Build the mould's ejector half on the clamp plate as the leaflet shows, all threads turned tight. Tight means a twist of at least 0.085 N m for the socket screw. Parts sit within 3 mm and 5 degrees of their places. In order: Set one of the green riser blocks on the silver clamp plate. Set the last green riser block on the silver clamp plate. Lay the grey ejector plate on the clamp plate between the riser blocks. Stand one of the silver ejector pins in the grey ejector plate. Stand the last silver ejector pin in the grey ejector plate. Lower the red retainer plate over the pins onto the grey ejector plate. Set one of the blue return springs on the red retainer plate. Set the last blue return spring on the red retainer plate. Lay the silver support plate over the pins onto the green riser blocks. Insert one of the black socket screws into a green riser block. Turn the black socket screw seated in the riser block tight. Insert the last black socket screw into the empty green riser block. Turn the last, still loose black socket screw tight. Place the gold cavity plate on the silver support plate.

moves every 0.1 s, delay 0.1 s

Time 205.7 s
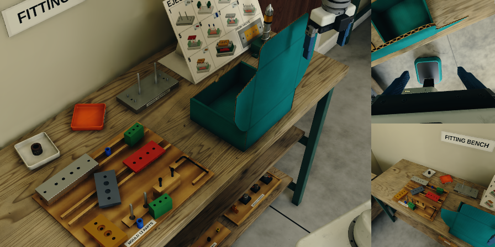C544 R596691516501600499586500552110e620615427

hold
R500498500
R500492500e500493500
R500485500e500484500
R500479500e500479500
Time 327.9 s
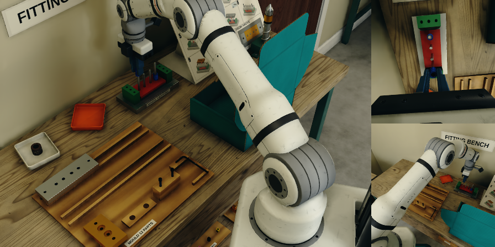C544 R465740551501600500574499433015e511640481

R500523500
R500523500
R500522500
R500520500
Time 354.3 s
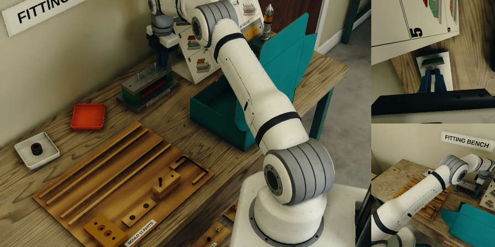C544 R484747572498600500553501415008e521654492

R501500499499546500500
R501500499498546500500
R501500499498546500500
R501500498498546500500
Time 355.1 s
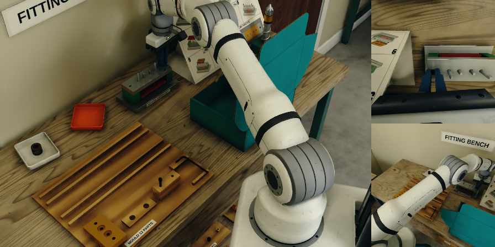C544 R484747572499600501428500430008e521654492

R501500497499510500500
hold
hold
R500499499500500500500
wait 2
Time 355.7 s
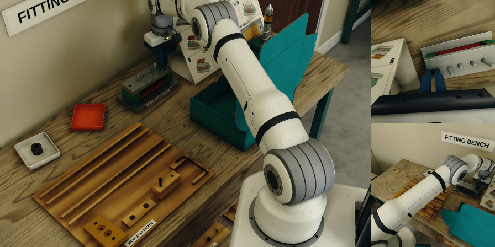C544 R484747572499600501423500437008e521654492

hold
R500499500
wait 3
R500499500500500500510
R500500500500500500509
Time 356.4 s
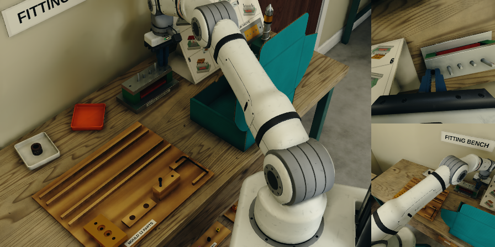C544 R484747572499600501423500437008e521654492

hold
hold
hold
R501499499500500499500
R502498497499500498500
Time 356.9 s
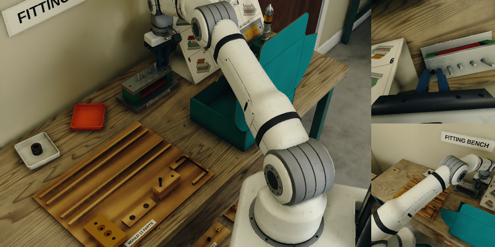C544 R484747572499600501423500437017e521654492

R501498497499486498500
R500499499500464499500
R500500500500451500500
R500499500500447500500
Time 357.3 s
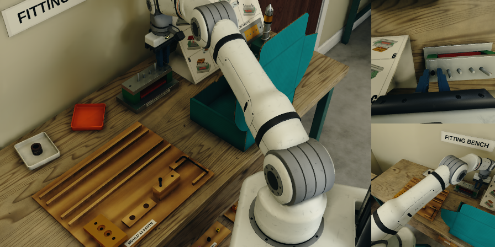C544 R484746571501600500449501414017e520654492

R500499500500446500500
R500500500500446499500
R500500500500447499500
R500500500500447500500
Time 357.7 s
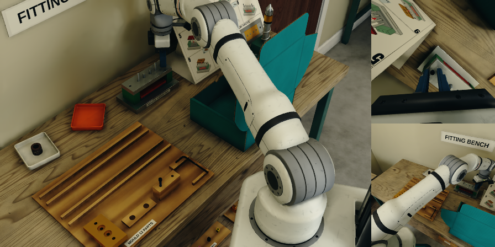C544 R484746572501600501527500404017e520654492

R500500500499446500500
R501500500500446499500
R500500500500447500500
R500499499500447500500
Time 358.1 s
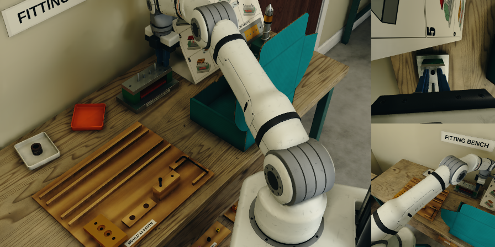C544 R484746572501600500588499453017e520654492

R500500500500446499500
R500500500500446499500
R500500500500447500500
R501499500500447500500
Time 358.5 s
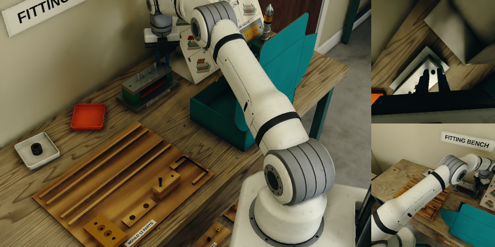C544 R484746571501600500595499532017e520654492

R500499500500446499500
R500500500500446499500
R500500500500447500500
R500500500500447500500
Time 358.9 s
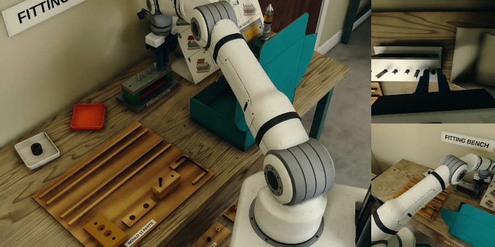C544 R484746572501600500543499590017e520654492

R500500500500446499500
R500500499500446499500
R500499500500461500500
R500499500500483500500
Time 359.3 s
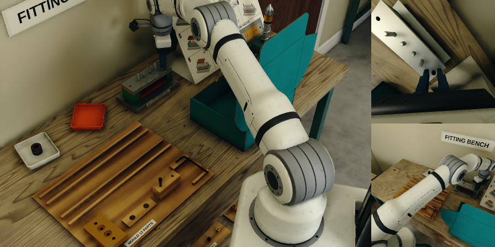C544 R484746571501600500466500594017e520654492

R500500500500496500500
hold
R501500500500500500483
hold
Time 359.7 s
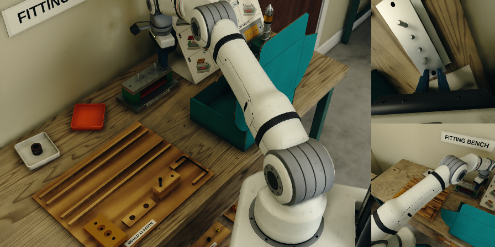C544 R484746571501600500459500591017e520654492

R500501500
R500501500500514500500
R500501498500536500500
R500501498499550500500
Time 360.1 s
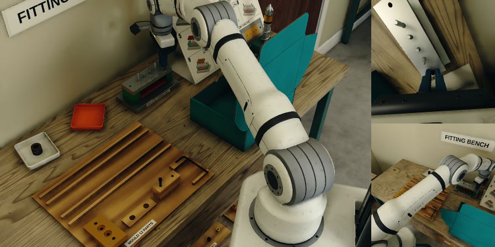C544 R484746572501600501473499596008e520654492

R500501498499553501500
R500501498500554501500
R500501499500554500500
R500501499499554500500
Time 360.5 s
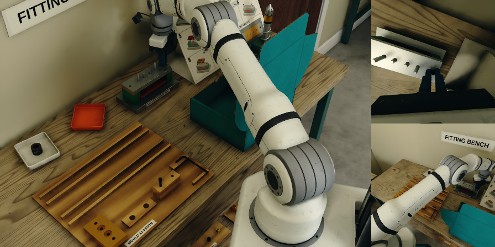C544 R484746572501600501550499587008e520654492

R500501499499554501500
R500501499500554501500
R500501499500553500500
R500501499499553500500
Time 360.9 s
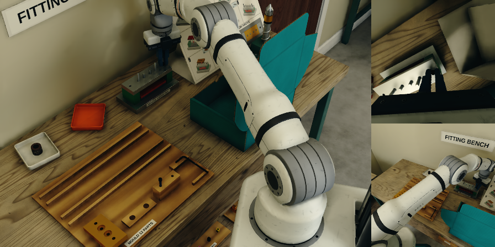C544 R484746572501600501594499533008e520654492

R500501499499553501500
R500500499500553501500
R500500499500553501500
R500500499500554500500
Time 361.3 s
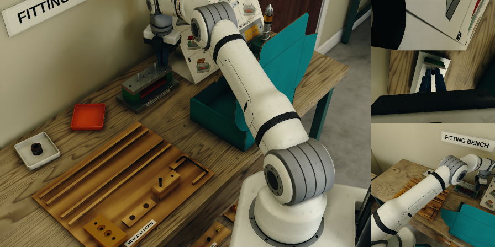C544 R484746572501600500585499447008e520655492

R501500499500554500500
R501500499500553501500
R501500499500553501500
R501500499500553500500
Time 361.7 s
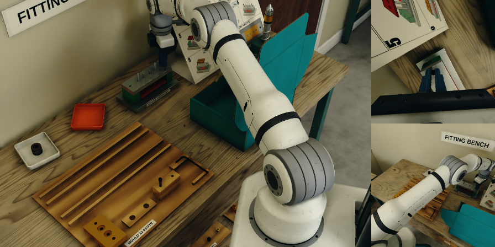C544 R484746572501600500520500402008e520655492

R501500498500553500500
R501500498500553500500
R501500498500553500500
R501500498499540500500
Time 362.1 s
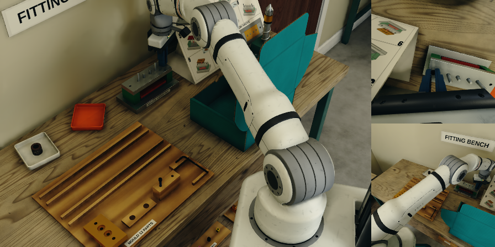C544 R484746572501600501443501418008e520654492

R500500498499518500500
hold
hold
R500499500500500500500
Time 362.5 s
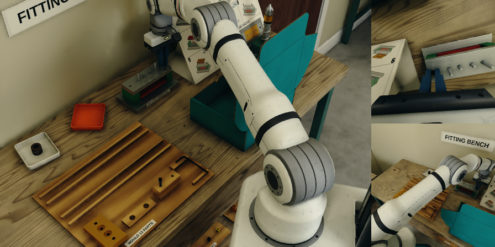C544 R484746572501600500424501435008e520655492

hold
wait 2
R500499500500500500510
R500499500500500500509
hold
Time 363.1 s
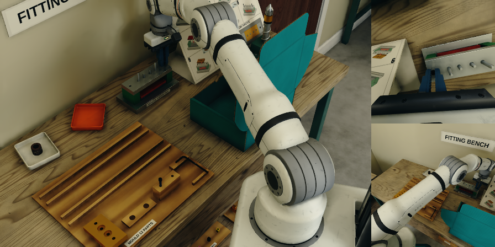C544 R484746572501600500424501435014e520655492

hold
R500500499500497500500
R500501499500479500500
R501501499500459500500
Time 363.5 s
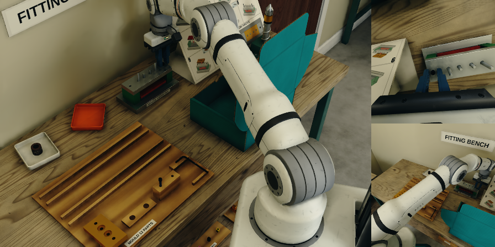C544 R484746572501600501433501426017e520655492

R501500499500449500500
R500499500500447500500
R500500500500446499500
R500500500500446499500
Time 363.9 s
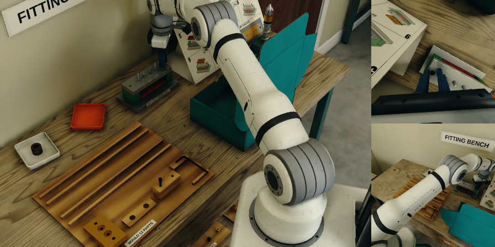C544 R484746572501600501505501400017e520654492

R500500500499447500500
R500499500499447500500
R500500500500446500500
R500500500500446500500
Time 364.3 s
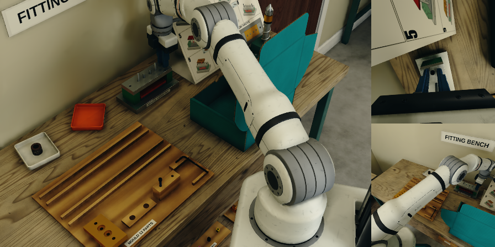C544 R484746572501600500576500435017e520655492

R500500500500447499500
R501500500500447499500
R500500499500447500500
R500499500500447500500
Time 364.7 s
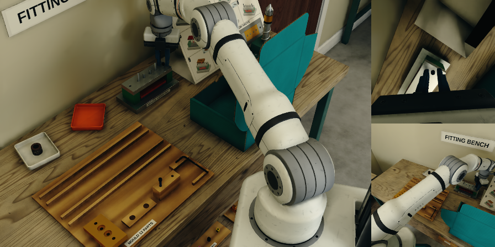C544 R484747571501600500600499509017e520654492

R500499500500446500500
R500500500500446499500
R500500500500447499500
R500500500500447500500
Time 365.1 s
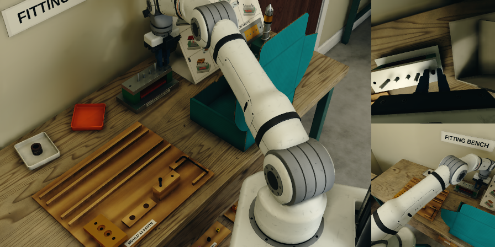C544 R484746572501600500562499579017e520655492

R500500500500446500500
R501500500500446500500
R500499500500447499500
R500499500500449499500
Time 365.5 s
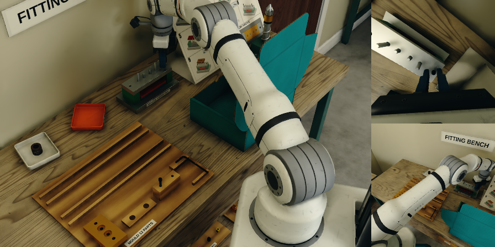C544 R484746572501600500486500599017e520654492

R500500500500467500500
R500500500500488500500
R500500500500498500500
hold
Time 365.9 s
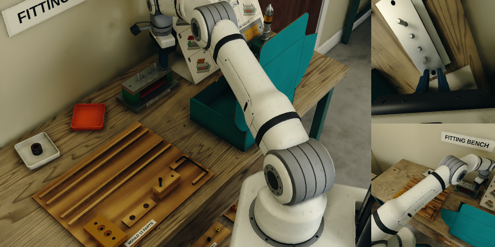C544 R484746572501600500457500590017e520655492

R500500499500500500483
R501500500
hold
R500500500
hold
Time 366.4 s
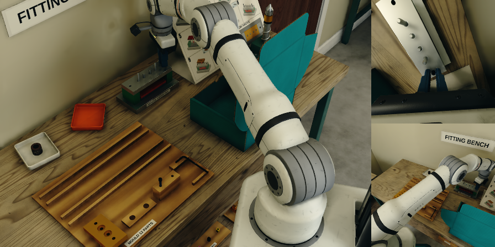C544 R484746572501600500457500590009e520655492

hold
R501500499500503500500
R501500499500520500500
R501500499500541500500
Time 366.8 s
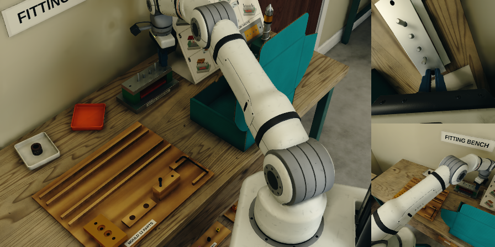C544 R484746572501600501462500593009e520655492

R501500499500552500500
R501500499500554501500
R501500499500554501500
R501500499499554500500
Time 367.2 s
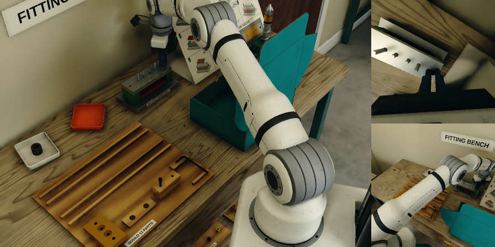C544 R484746572501600501536499593009e520654492

R501500499499554500500
R501500499500554500500
R501500499500554500500
R501500499500552501500
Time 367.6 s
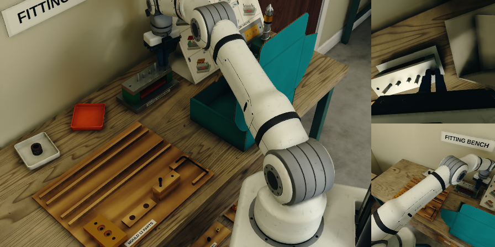C544 R484747572501600500592499538009e520655492

R501500499500540501500
R501500499500526500500
R501500499499519500500
R501500499499518500500
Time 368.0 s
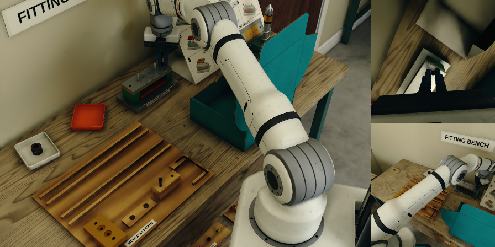C544 R484747572501600501599499486009e520655492

R501500499500518500500
R501500499500519500500
R501500499500531500500
R501500499500545500500
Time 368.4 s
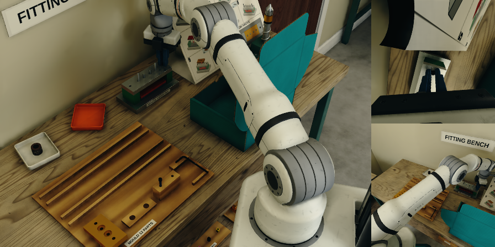C544 R484747572501600500590499457009e520655492

R501500499500552500500
R501500499500554501500
R501500499500554501500
R501500499500553500500
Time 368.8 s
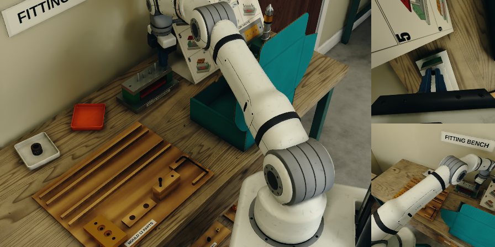C544 R484747572501600500534500406009e520655492

R501500499500553500500
R501500499500554501500
R501500499500554501500
R501500499500551500500
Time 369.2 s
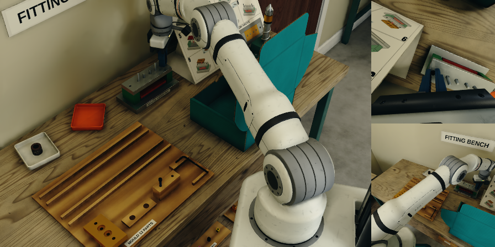C544 R484747572500600501456501410009e521654492

R501500499499533500500
R501500499499513500500
hold
hold
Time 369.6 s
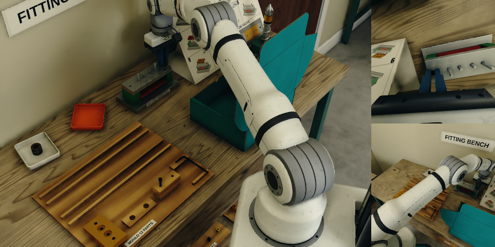C544 R484747572501600500424501435009e520655492

R501500499500499500510
R501500499500499500509
R500499499
hold
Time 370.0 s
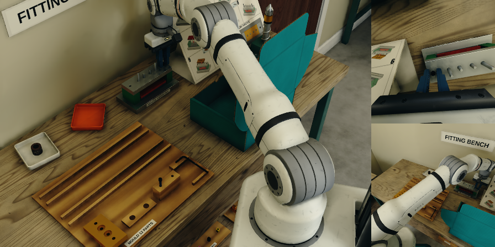C544 R484747572500600500424501435017e521654492

R500500500500498500500
R500500500500480500500
R500500500500459499500
R500499500500449499500
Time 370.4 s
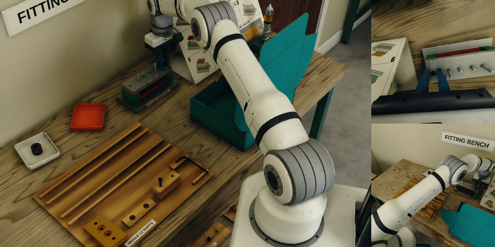C544 R484747572501600500440501420018e520655492

R500500500500447500500
R500500500500447500500
R501500500500447500500
R500499500500446500500
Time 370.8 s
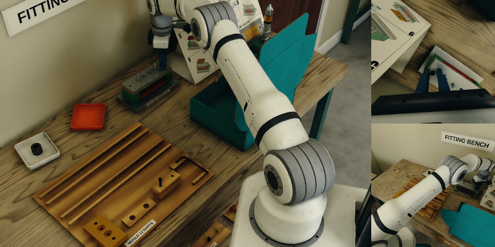C544 R484747572501600500515500401018e520654492

R500499500500446499500
R500500500500447499500
R500500499500447500500
R500500500499446500500
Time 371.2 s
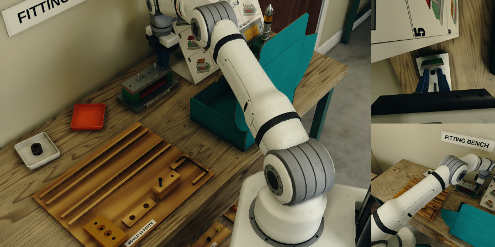C544 R484747572501600500582500442018e520654492

R500499500500446499500
R500500500500447499500
R500500499500447500500
R501500500500447500500
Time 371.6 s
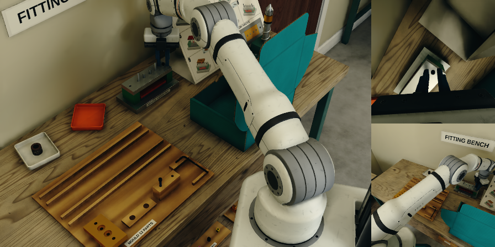C544 R484746572501600500598499519018e520654492

R501500500500447500500
R500499500500447499500
R500500500500446499500
R500500500500446500500
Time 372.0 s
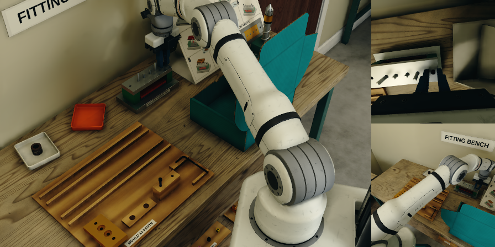C544 R484746572501600500554499584018e520654492

R500500500500447500500
R500499500500447500500
R500500500500449499500
R500500500500467499500
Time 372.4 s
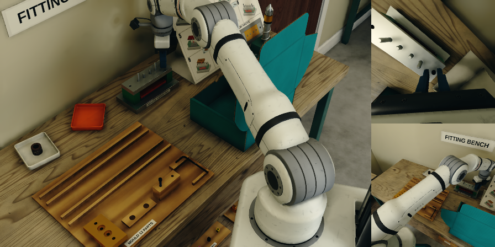C544 R484747572501600500477500597018e520655492

R500500500500487500500
hold
hold
R500499500500501500482
